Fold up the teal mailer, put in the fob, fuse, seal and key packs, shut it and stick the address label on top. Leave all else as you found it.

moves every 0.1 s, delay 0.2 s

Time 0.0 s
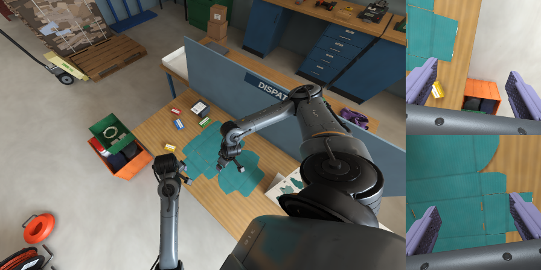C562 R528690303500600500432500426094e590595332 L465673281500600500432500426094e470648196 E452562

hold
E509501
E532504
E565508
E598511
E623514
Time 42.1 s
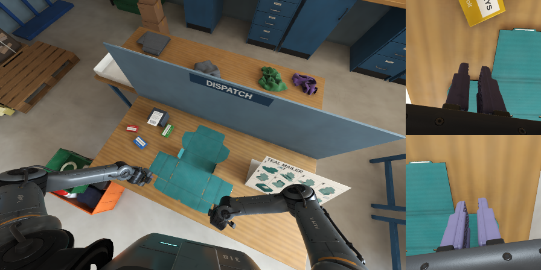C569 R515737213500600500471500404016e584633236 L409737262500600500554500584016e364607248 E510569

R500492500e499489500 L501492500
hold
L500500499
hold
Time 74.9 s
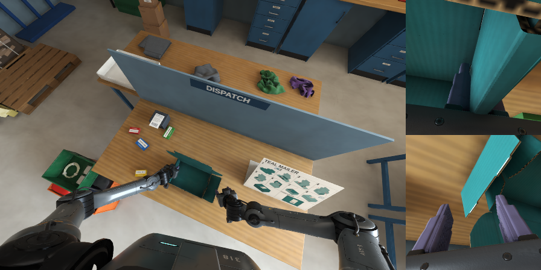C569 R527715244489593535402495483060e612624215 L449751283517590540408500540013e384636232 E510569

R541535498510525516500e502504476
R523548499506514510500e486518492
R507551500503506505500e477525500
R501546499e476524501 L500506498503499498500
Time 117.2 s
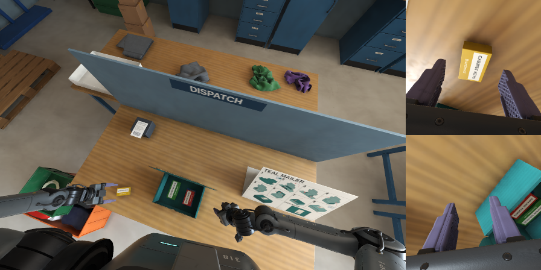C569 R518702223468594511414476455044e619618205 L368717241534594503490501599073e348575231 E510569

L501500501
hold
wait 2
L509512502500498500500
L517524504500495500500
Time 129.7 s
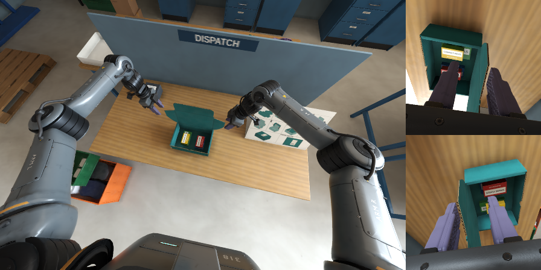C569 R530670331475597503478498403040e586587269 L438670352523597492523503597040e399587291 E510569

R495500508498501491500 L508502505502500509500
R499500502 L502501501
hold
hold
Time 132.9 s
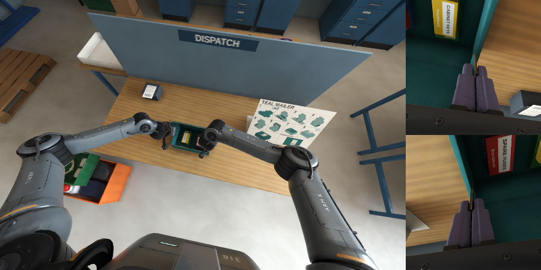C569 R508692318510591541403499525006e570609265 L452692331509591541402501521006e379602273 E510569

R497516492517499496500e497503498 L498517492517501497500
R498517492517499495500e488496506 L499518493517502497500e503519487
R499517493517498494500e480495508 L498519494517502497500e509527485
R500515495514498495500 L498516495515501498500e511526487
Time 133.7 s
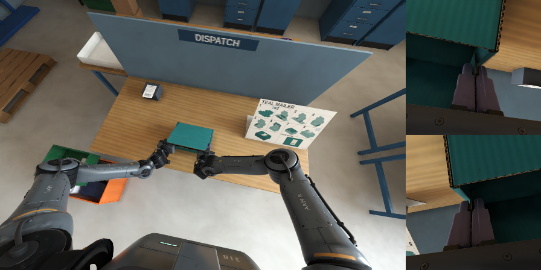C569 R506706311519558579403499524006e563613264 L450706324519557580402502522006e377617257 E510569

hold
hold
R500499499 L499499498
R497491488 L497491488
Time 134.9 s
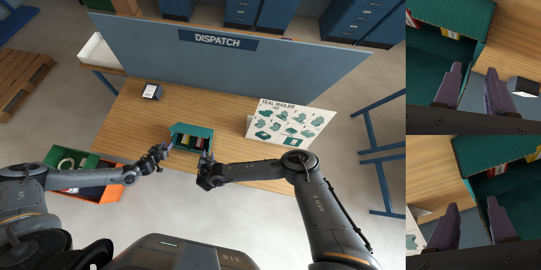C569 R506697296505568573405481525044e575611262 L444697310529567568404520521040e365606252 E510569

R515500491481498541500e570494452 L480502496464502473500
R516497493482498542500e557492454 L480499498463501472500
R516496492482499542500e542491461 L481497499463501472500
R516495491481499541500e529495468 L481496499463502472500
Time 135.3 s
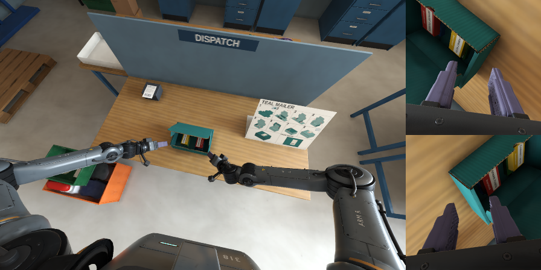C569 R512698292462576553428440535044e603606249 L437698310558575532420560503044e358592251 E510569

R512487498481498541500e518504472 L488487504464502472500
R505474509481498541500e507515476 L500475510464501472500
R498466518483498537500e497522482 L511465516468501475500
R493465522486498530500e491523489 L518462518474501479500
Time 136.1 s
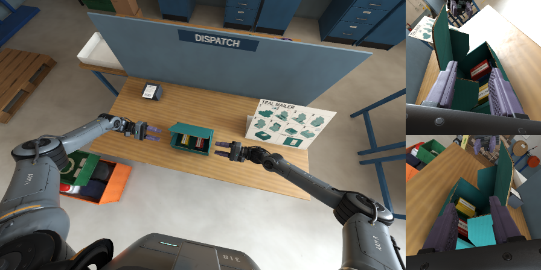C569 R514678300405517524505429570044e613614229 L438678318596518480473571435044e376602270 E510569

R498489507 L506489506494501495500
hold
R500500501500500500500
hold
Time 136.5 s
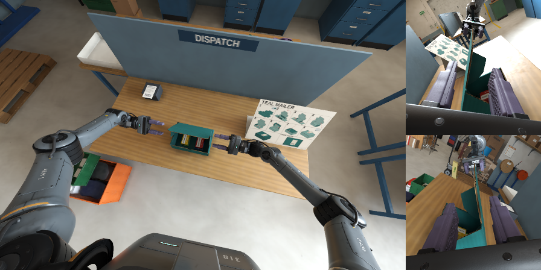C569 R511669306403500523518438577044e605625226 L443669322597500477481562424044e385605275 E510569

L500500500
hold
R496500501 L504500499
R485499505 L515499499
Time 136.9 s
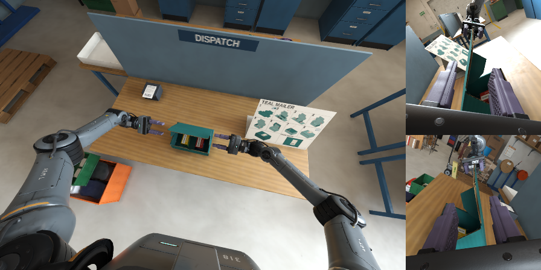C569 R511669306403500523518438577044e605625226 L443669322597500477482562424044e385605276 E510569

R476498508e483512505 L524498498e503505500
R473498509e479514505 L526498498e504506499
R478500508500501500460e482511505 L522499497500500500460e503506498
R489500504501501500460 L511500498500500500460
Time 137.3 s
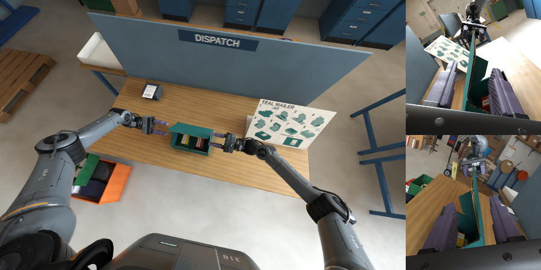C569 R504668309403500523518438577044e601627228 L451668321597500477482562424044e385606275 E510569

R498500501500500500460 L503500500500500500460
R501500500500500500460
R500500500500500500473 L500500500500500500467
hold
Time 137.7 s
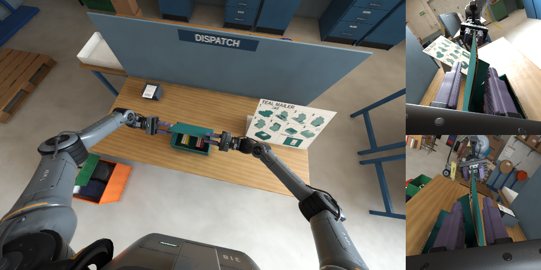C569 R500668310403500523518438577020e596630229 L455668321597500477482562423025e386607275 E510569

hold
hold
R499502498504500499500 L500501498504500499500
R498506493513500497500e498504495 L499506493513500497500
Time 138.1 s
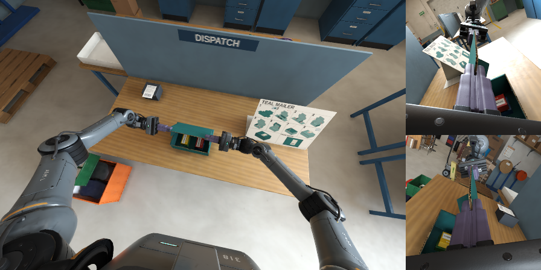C569 R500668310403500524519438576002e596630229 L455668321597500477481562424001e386607275 E510569

R497512487524500494500e499504494 L498512488524500494500
R496519483535500491500 L497519484535500491500
R496523484542499490500 L497522484542500490500
R497524487545499489500 L497524487544499489500
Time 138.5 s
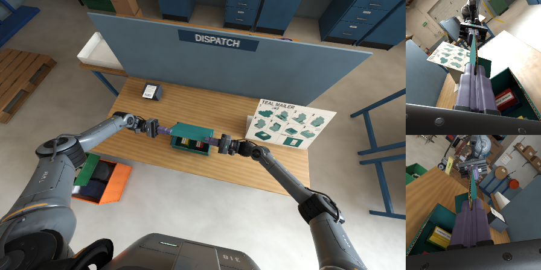C569 R499672306403500524514419558002e596631227 L454672317597500476486581443001e384608273 E510569

R497525490545500489500 L498525490545500489500
R498526493545500489500 L499525494545500489500
R499525497545500489500 L500525497544500489500
R500524501543500489500 L500524500543499490500
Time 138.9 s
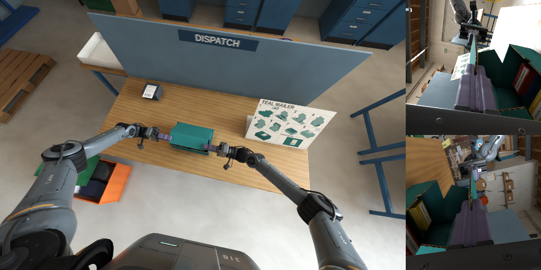C569 R498681301403499524501400503002e595632228 L453681312597500477499600497001e384613270 E510569

R500521503540500490500 L501521502540499490500
R501517505535500491500 L501517505535500492500
R501510505524500494500 L502510504523500495500
R500502500503500498500 L500502500503500499500
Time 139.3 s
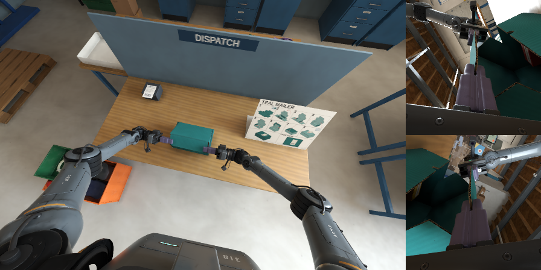C569 R498693301403499523486424437002e590632232 L453693312597500477515576563001e393621269 E510569

R498495495485500503500 L499496495485500503500
R498492493474500506500e511498493 L499492493474500506500
R498491493475500506526 L499491493474500506526
R499494497486500503500 L500494496486500503500
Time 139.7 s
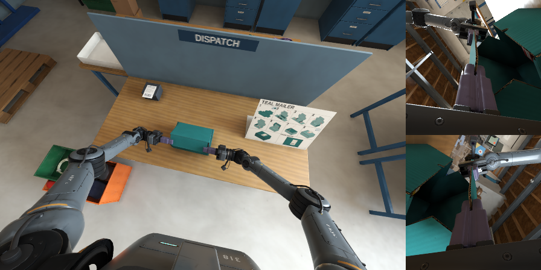C569 R498693301403500523486422439002e589633233 L453693311597500477514578561001e395622268 E510569

L500498499
hold
hold
hold
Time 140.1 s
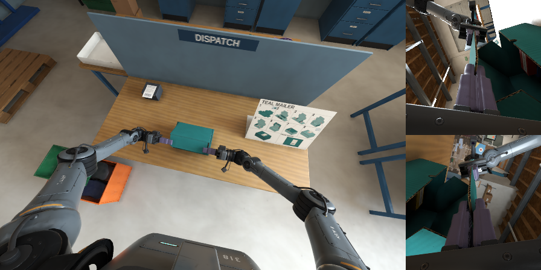C569 R497690299403500523489412455016e592632231 L452691310597500477510588546004e389619268 E510569

hold
hold
R500498500496500501500 L500498500496500501500
R500492500486500503500 L500492500485500503500
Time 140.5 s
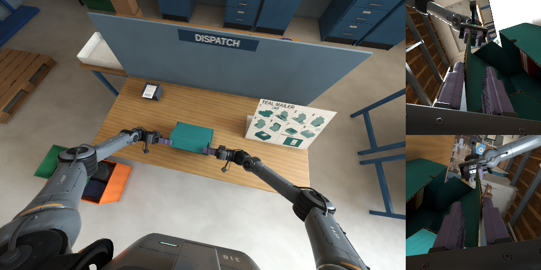C569 R497691299403500523489412454028e591632231 L452691310597500477511588546028e390619268 E510569

R505489498481500504500 L495488502481500504500
R517493496488500503500 L483492504488500503500
R527498493 L472498506
R532500492 L469501507
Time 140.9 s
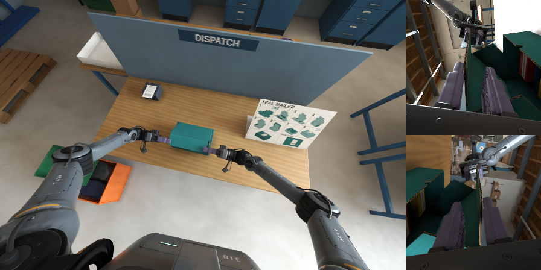C569 R499687299403500523493404472028e594632229 L451687311597500477507596528027e387617268 E510569

R529497497501499496472 L474500505502499502532
R521491510502499487500 L485498499505494508500
R514486519502498479500 L492497495508491513500
R511485522503498476500 L493496492509490515500
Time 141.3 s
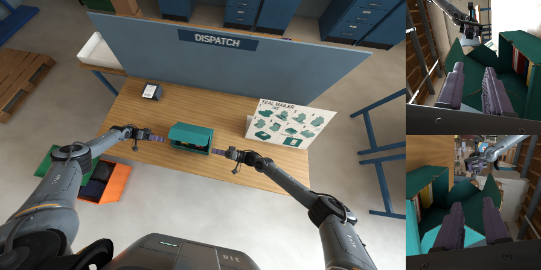C569 R511686297403505523488405473028e601628226 L439687313598503479503596529027e387616269 E510569

R515482526503497471500e519458525 L493496490511487519500
R519478531504497465500e515451533 L491495488514485523500
R510481538504497463500e499456541 L489492489516483525500
R494491542504497463500e475466553 L488491489516482526500
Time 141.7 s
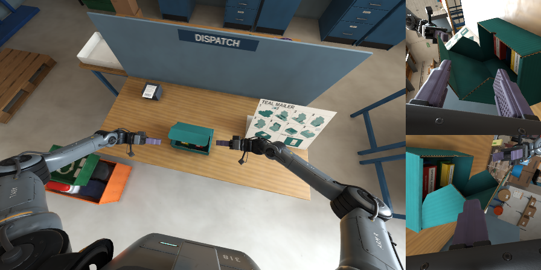C569 R518679308412542521453418468000e611613233 L436686309595530499473587541059e366602257 E510569

R479498545504497465500e454471561 L493490487516482526500
R472502545504498467500 L503491487516482526500
R467509539503498473500 L517493486515483524500
R462519530502499480500 L528494486513484521500
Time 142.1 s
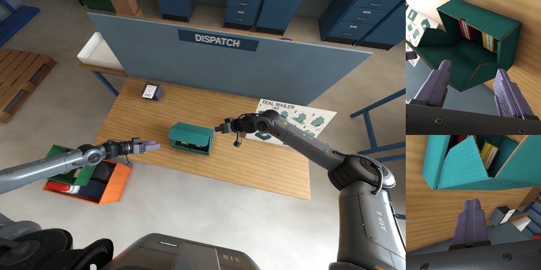C569 R514675327445580522420455461000e603597254 L433682304573560533432557546059e352584242 E510569

R459528520501499487500 L533494486512486519500
R458533512500499493500 L535494486512487519500
R464532507500500496500 L532496489510488517500e524562505
R472525505 L529499492508490513500e532569499
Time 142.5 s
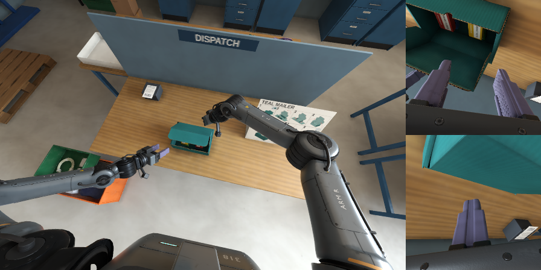C569 R500682338466591523412478458000e573594271 L443679298545568557411527538059e352587240 E510569

R477520504501501499500 L527501495507492511500e542573492
R483516500 L526505498504494508500e544563492
R491514492500500500500 L526509503
R496511490500500500500 L519506506
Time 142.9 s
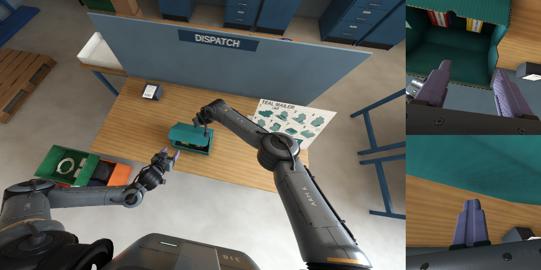C569 R488693341470592524411482458000e552599272 L456678295522567571403504526059e365614240 E510569

R498510490 L509502504
R498510491
hold
R499503498
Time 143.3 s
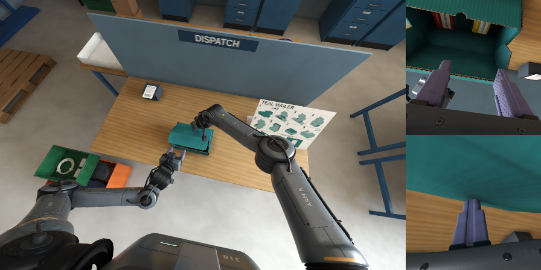C569 R485698338471592524411483458000e551602271 L464680296517567572403500523059e375626240 E510569

R499502498
hold
hold
R500502499 L501505505
R501502499 L503511511
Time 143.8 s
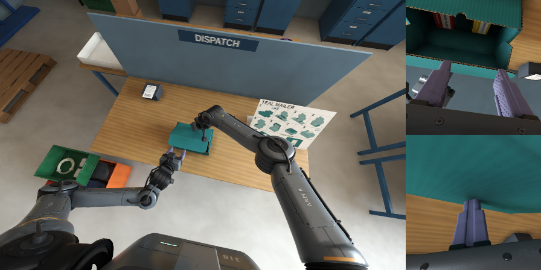C569 R485699337471592524411483458000e551602270 L464680296517567572403500523059e375626240 E510569

L503515513
R501503500 L503516512
L503522510
R500504498 L503530511
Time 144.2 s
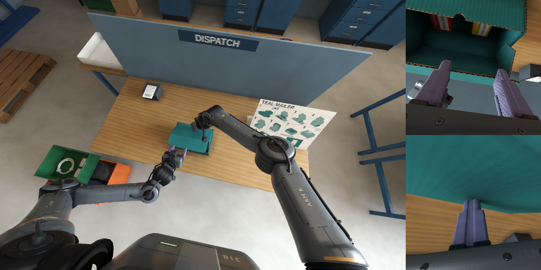C569 R485699338471592524411483458000e551602270 L465686300517567572403500523059e376626241 E510569

R500505498 L504530513
R501505499 L504524515
R501505500 L505518518e508504508
L505515520
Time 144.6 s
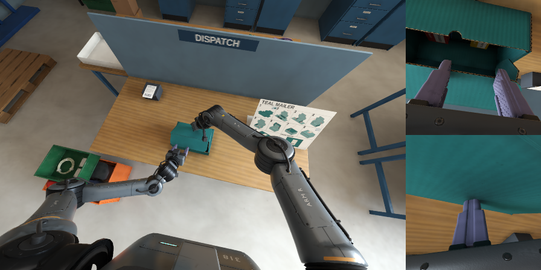C569 R486699338470592524411482458000e550602270 L466696304517567572403500523060e379629241 E510569

R499504498 L504511517
L502507510
R499505498 L501504507
R499506497 L501502506
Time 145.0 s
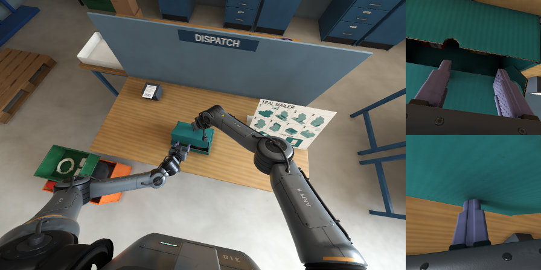C569 R486700338471592524411483458000e550603270 L468703311518567572403500523059e383631244 E510569

R499507496 L501503503
R499508495 L500504499
R499510495 L498505496
R499511495 L498505494
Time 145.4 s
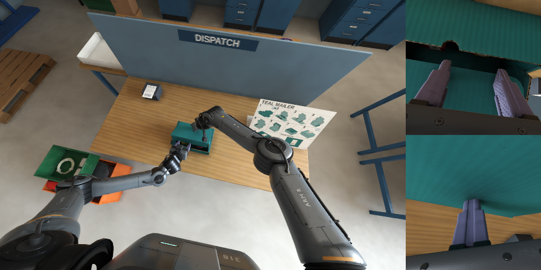C569 R486701338471592524411483458000e550603270 L468705313518567572403500524059e384631244 E510569

R499511496 L498503493
R499509497 L498500492
R499508497 L494493488
R499508497 L491486482
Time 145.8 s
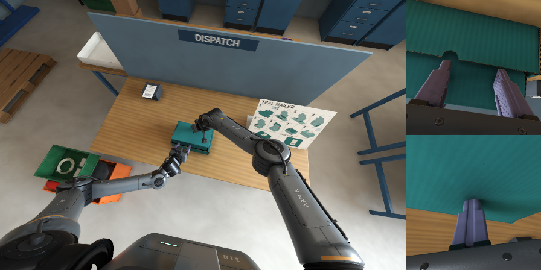C569 R485704336471592524411483458000e549605269 L468707309518567572403500524059e384632243 E510569

R499509496 L488484476
R499509496 L488484475e486490494
R499510496 L492489483e491493497
R499510495 L497496494
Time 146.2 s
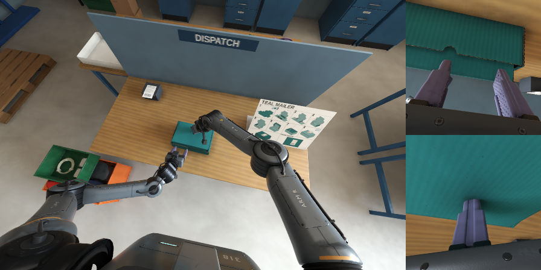C569 R485706336471592524411483458000e548606269 L464702302518567572403500523059e379629240 E510569

R499509495
R499507495 L500500499
R499506496
R499507496
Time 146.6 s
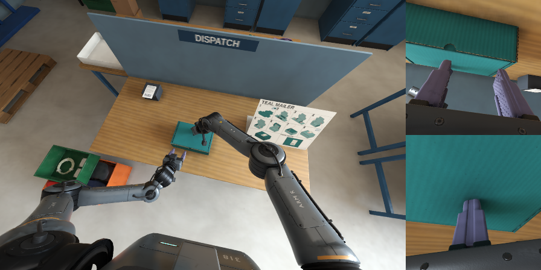C569 R485709335471592525411483458000e547608268 L462699298518567572403500523059e377628239 E510569

hold
R499506496
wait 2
R499499496 L499494499
R500492493499499500536 L497487501500501502476
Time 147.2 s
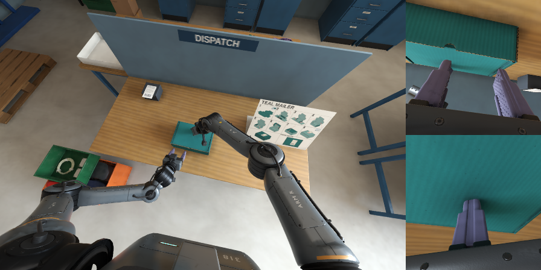C569 R485710335471592525411483458000e546608267 L462699298517567572403500523059e377628239 E510569

R505483480500494499500 L486485516502503507500
R513477467501488498500e553498499 L475486532504504513500
R518473459502483497500e556496496 L468489541505505519500
R518469453502479495500 L463495544506507526500
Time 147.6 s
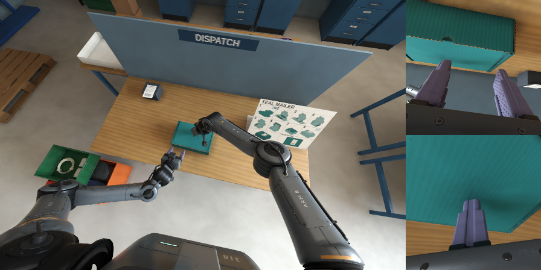C569 R486706331471593523412484455000e554606269 L459695301516567573403495525059e375625240 E510569

R518466451502476495500 L459499547507509530500
R519466451502475495500 L459500549508509531500
R520468451502476495500 L460500548508508532500e507495520
R518469453502477495500 L461500547508509532500e508496520
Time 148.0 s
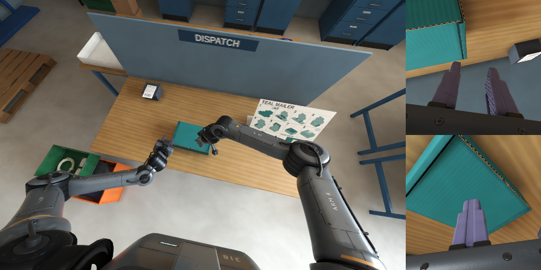C569 R493692311471594518429491430000e576602267 L444692320500563578415459533035e372619247 E510569

R516472459501480495500 L460499548508509531500e509497518
R513477466501483496500 L461499547508509531500e511499517
R509484476500488497500 L463498546508509531500e513501517
R505493489 L464499545508508530500e515502516
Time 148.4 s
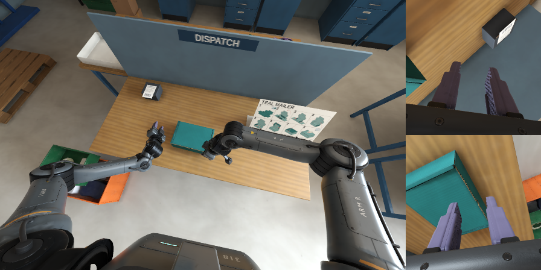C569 R501679291473595512455499411036e589593265 L426692341484548586450421535035e375617255 E510569

L468499540507507526500
R499500500500499500500 L474499534506507522500
L483500522504505515500
L493500509501502507500
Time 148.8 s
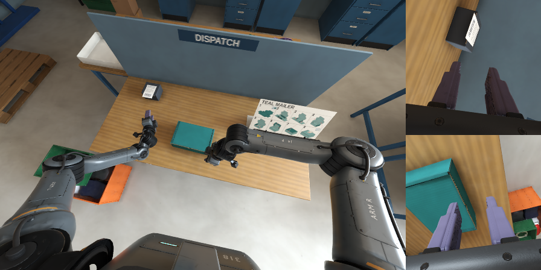C569 R504674285474596510465500406036e592590265 L410691361478529593493404528035e382618262 E510569

L499501501
hold
hold
hold
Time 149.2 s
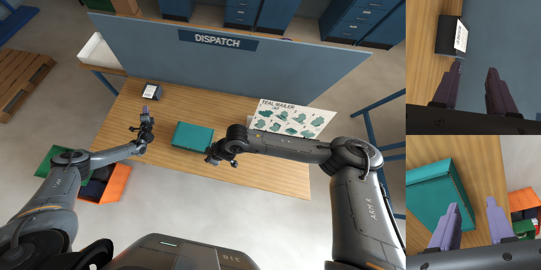C569 R504674285474596510466500406036e592590265 L406691367478523595509404525035e385619264 E510569

hold
L501501500
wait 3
B501500500
B509499503
B523498509
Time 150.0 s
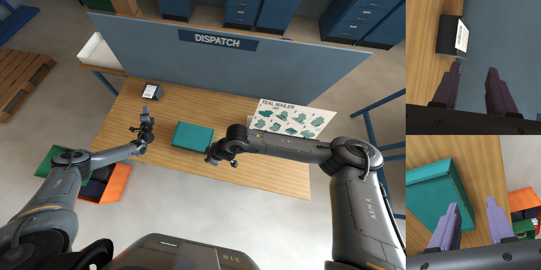C569 R504674285474596510466500406036e592590265 L406691367478523595508403525035e385619264 E510569

B538497514
R501499504 B549496518
B554495520
B553496519
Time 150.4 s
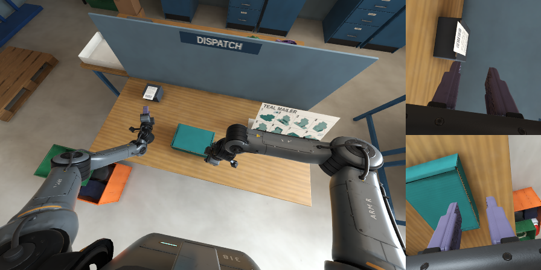C569 R504674285474596510465500406036e592590265 L406691367479523595508404525035e385619264 E510569

B546496517
B534497513
B518499507
L500502496500500500500
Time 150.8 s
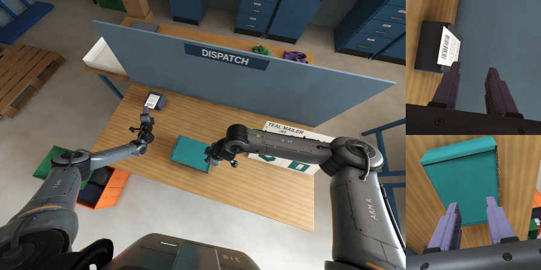C569 R504674286474596510465501406036e592590265 L406691368479523595508403525035e385619264 E510569

hold
hold
hold
hold
